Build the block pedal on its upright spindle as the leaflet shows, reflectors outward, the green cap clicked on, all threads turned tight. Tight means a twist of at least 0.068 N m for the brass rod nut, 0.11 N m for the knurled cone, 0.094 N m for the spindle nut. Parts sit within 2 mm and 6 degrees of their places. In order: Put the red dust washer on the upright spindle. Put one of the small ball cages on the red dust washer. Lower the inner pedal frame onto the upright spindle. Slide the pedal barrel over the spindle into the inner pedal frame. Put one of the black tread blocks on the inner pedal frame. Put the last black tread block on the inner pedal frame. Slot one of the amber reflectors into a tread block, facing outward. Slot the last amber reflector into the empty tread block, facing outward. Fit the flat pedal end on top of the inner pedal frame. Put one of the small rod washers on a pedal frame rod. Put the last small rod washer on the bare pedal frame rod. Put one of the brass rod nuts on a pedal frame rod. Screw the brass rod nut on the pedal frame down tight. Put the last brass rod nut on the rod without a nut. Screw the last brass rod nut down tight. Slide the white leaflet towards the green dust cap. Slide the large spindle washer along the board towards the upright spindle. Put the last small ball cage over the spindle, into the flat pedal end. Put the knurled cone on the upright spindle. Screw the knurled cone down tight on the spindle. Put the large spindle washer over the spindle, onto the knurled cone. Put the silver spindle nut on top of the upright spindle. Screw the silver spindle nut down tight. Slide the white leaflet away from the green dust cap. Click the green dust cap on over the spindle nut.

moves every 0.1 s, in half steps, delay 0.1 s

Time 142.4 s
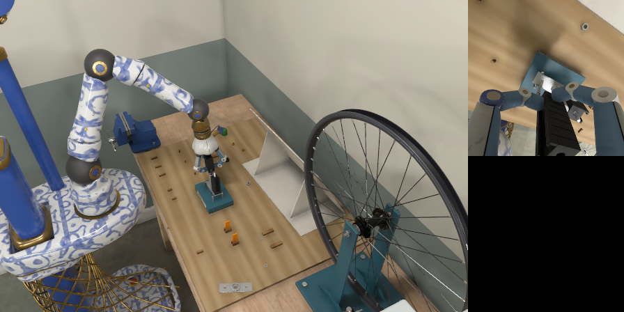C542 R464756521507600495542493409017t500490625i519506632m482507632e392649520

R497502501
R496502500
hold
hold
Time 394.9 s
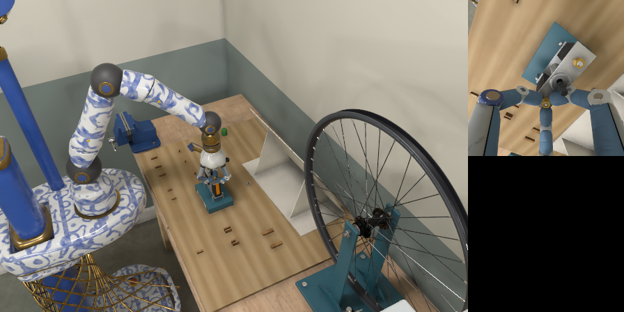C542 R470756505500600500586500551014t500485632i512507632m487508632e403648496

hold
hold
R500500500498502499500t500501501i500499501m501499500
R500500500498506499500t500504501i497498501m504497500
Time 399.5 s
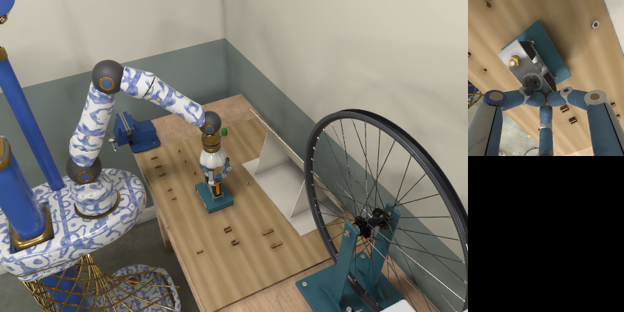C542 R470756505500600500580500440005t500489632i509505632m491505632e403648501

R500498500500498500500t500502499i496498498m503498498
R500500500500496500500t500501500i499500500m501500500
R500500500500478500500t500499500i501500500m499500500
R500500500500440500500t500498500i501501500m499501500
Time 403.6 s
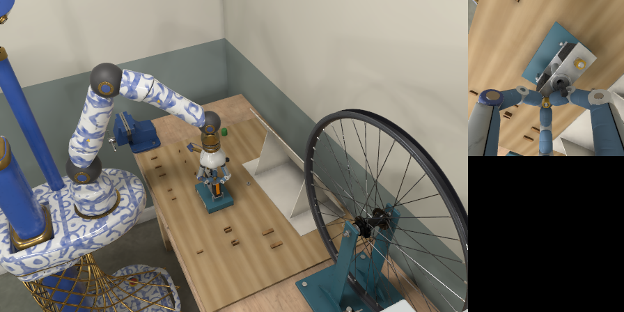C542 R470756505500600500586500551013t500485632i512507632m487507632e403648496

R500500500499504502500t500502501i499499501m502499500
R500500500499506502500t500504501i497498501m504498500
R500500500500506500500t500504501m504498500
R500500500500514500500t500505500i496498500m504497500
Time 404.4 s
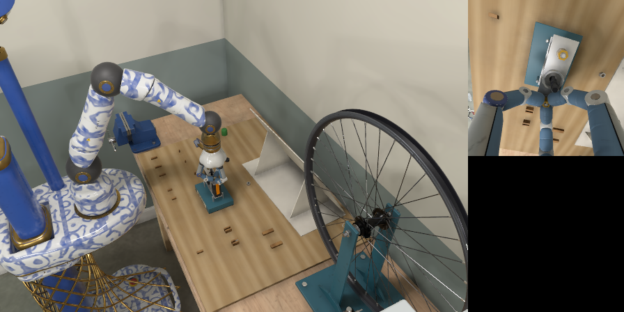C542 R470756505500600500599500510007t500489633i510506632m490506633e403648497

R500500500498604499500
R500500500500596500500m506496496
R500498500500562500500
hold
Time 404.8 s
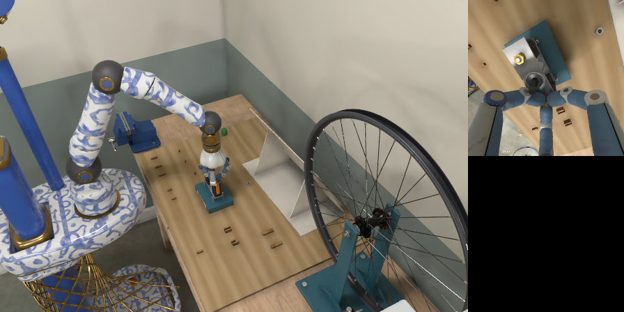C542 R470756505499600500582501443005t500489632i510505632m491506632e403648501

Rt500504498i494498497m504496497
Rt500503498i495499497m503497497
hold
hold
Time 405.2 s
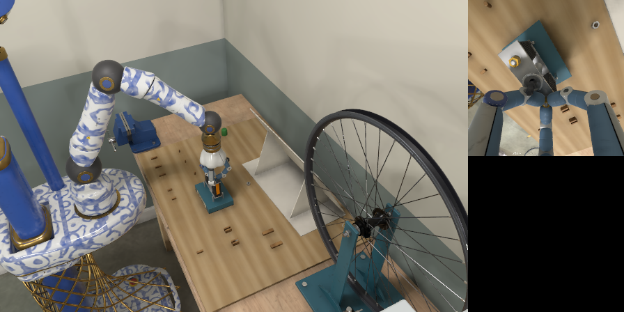C542 R470756505499600500580500440006t500489632i509505632m490506632e403648501

Ri496498497m504497497
Rt500501499i498499499m502499499
R498500499500496500500t500500501i500499500m501500500
R498500499500472500500t500499500i501501500m499500500
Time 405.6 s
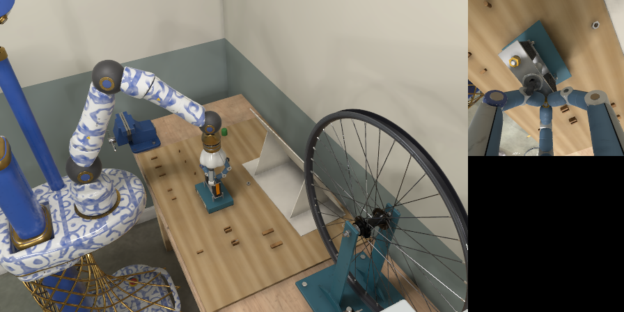C542 R470756505499600500581500441007t500489633i510505632m490506632e403648501

R500500500500434500500t500498500i501501500m498501500
R500500500500404500500t500497499i502501499
R500500500502394501500i502501500m498502500
R498500499502394501500i502501500
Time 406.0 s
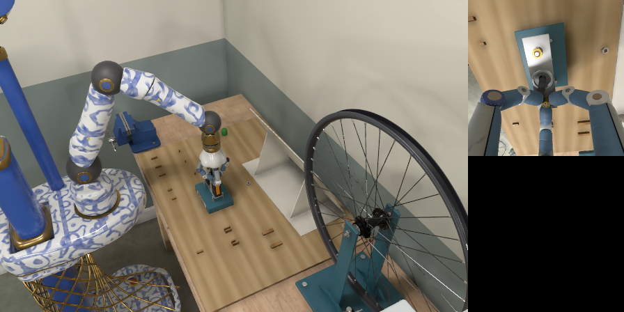C542 R470756505500600500599500487011t500486632i512507632m488507633e403648499

R500500500502394501500
R500500500500418500500t500499500
R500500500500460500500
R499500502500488500500
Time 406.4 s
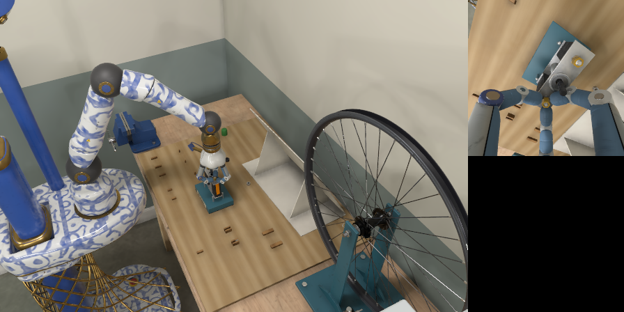C542 R470756505500600500586500551014t500485632i512508632m487508633e403648496

hold
Ri502499501
hold
R498500499500502500500t500505501i497497501m504497500
R498500499500506500500
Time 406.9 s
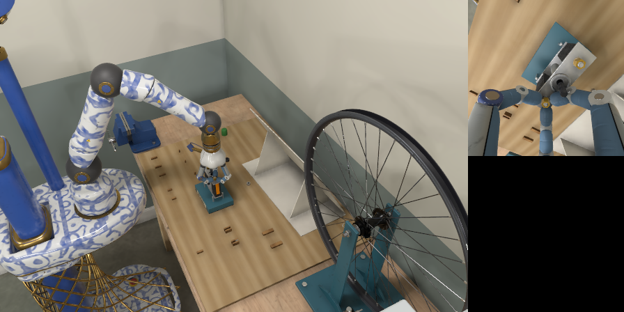C542 R470756505500600500586500551013t500486632i512508632m488508633e403648496

R498500499500508500500m504497500
R500500500500508500500t500500499m500500499
R500500500500528500500t500502498i498498498m503498497
R500500500500564500500t500504497i495497496m506496496
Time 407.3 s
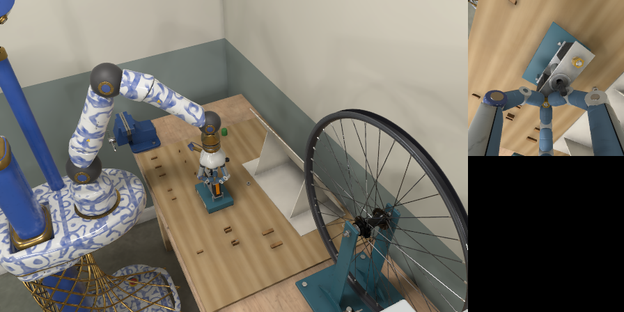C542 R470756505500600500591500542008t500488633i510506633m489506633e403648496

R500500500500592500500t500505497i494496495m507496495
R500500500498602499500t500505497i493496495m507496495
R500498500498604499500
R500498500500604500500i493497495m506496496
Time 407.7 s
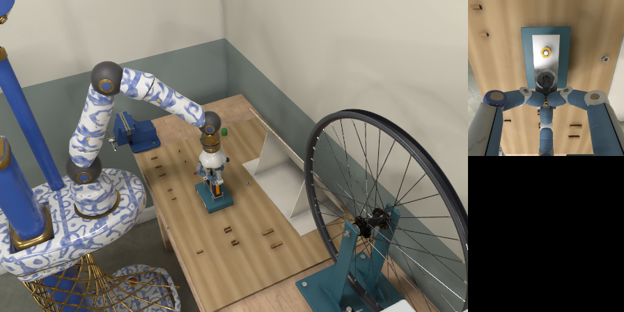C542 R470756505500600500598500482006t500489632i509505632m491506632e403648499

R501498498500582500500
R501498498500540500500
R500498500500510500500
Rt500504497i494498496m504496496
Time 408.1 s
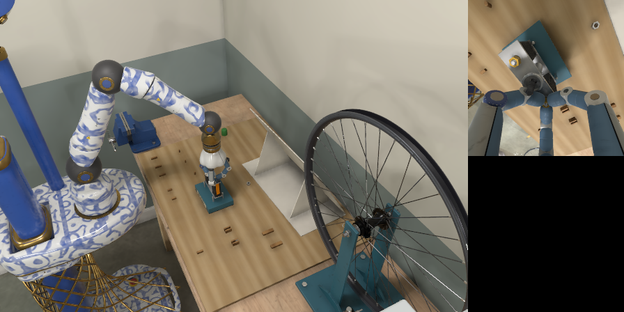C542 R470756505500600500580501440006t500489632i509505632m491506632e403648501

Rt500503498i495499497m503497498
hold
hold
Rm504497497
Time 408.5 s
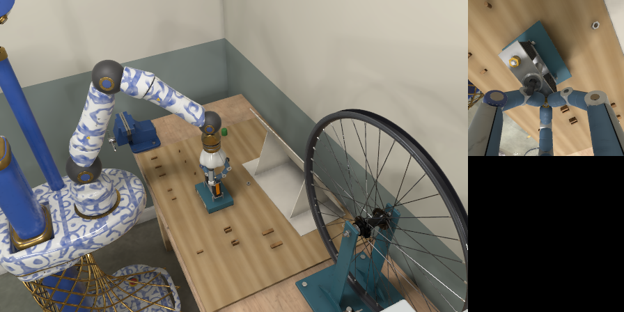C542 R470756505500600500580500440006t500489632i509506632m490506633e403648501

hold
hold
R501498498500498500500t500502499i498499499m502498499
R501498498500488500500t500501500i499500500m501500500
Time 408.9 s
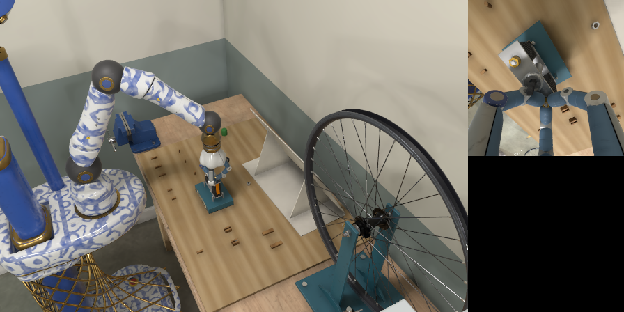C542 R470756505500600500580500440006t500489632i509506632m490506633e403648501

R498498499500454500500t500499500i501500500m499501500
R498498499500416500500t500498500i501501500m498501500
R500500500500398500500t500497499i502501499m498501499
R500500500502394501500t500497499i502501499m498501499
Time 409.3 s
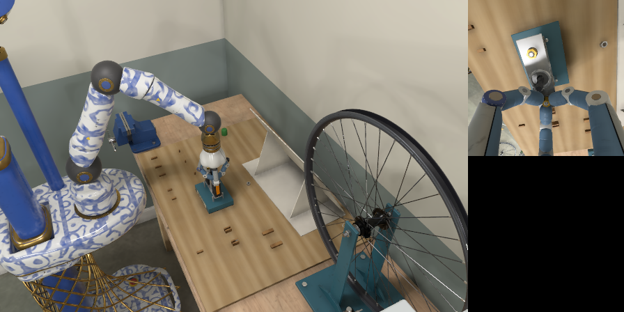C542 R470755505500600500597500478010t500487633i511507633m489506633e403648500

R500500500502394501500i502501499
R500500500500400500500m499501500
R500500500500436500500i501500500
hold
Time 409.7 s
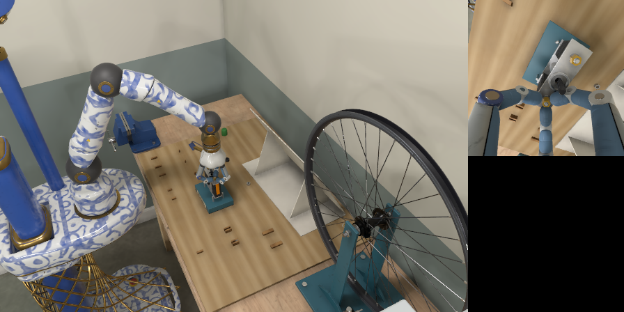C542 R470756505500600500588500548014t500485632i513508632m487507632e403648496

Ri501500501
hold
hold
R500500500500502500500t500502501i498498501m502499501
R500500500500506500500t500504500i496497500m504498500
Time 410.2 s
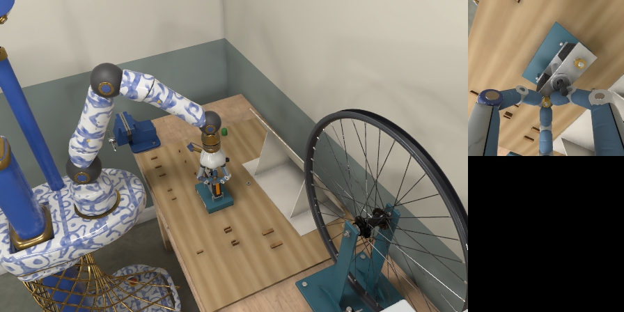C542 R470756505500600500586500551014t500485632i513508632m487508632e403648496

R500500500500508500500t500505500
R500500500500514500500t500505500i496497500m505497500
R500500500500546500500t500499500i499500499m501499499
R500500500500582500500t500501498i496498497m503498497
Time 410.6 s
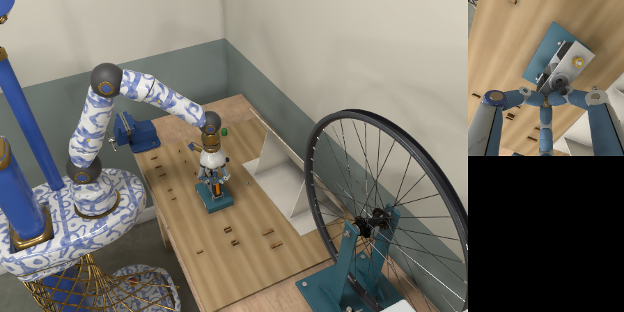C542 R470756505500600500591500542007t500489633i510506633m490506633e403648496

R500500500500600500500t500503497i494497495m505496495
R500498500498602499500t500505497i493496495m507496495
R498498499498602499500
R498498499500596500500
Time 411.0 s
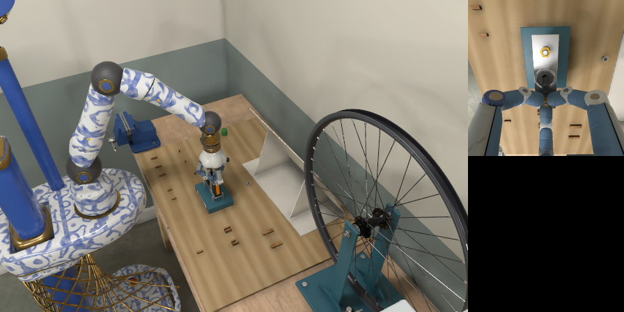C542 R470756505500600500598500482006t500489632i510505632m491505632e403648499

R500498500500562500500t500504497m505496496
R500498500500524500500
hold
hold
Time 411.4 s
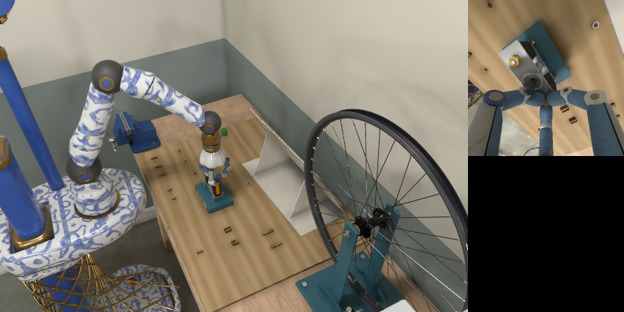C542 R470756505500600500580500440006t500489632i510505632m491505632e403648501

R500500500500496500500t500502499i496499498m503498498
R500500500500488500500t500501500i499500500m501500500
R500498500500454500500t500499500i501500500m499501500
R500498500500416500500t500498500i502501500m499501500
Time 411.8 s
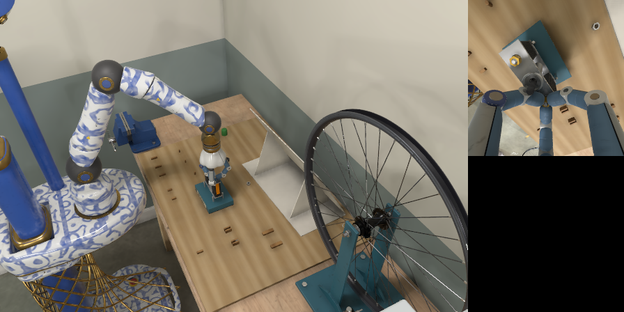C542 R470756505500600500582500442006t500489632i510505632m491506632e403648501

R500500500500396500500t500497499i502501499m498501499
R500500500500394500500i502501499
R498500499502394501500
R498500499502402501500i501500500
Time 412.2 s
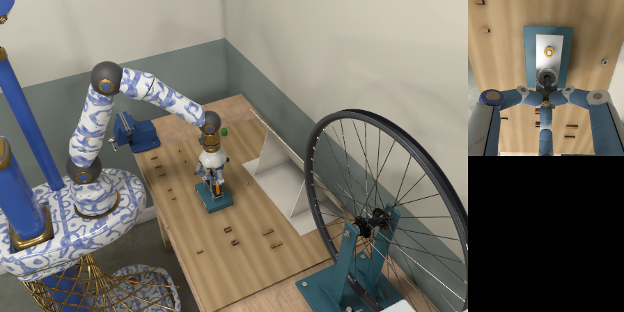C542 R470756505500600500600500506012t500486632i512506632m488507632e403648498

R500500500500438500500
R501500503500476500500t500500501m499501501
Ri501501501
hold
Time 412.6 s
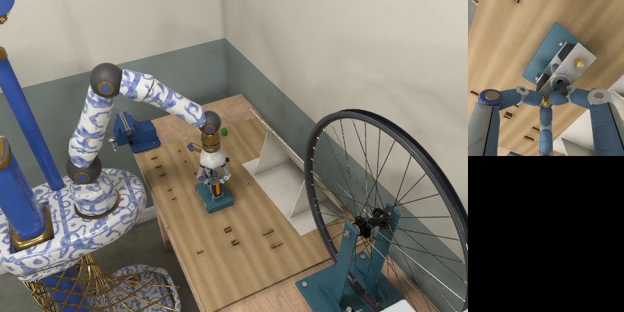C542 R470756505500600500586500552013t500485632i513506632m488507632e403648496

hold
hold
hold
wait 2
R500502500500502500500t500505500i497499501m504497500
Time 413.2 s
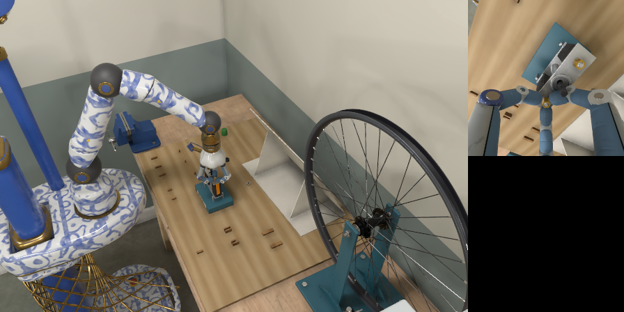C542 R470756505500600500586500551013t500485632i513507632m487508633e403648496

R500502500500506500500i496498501
R498502499500508500500t500505500m504497500
R498500499500514500500t500499500m500500499
R500500500500546500500t500501498i498499498m503498497
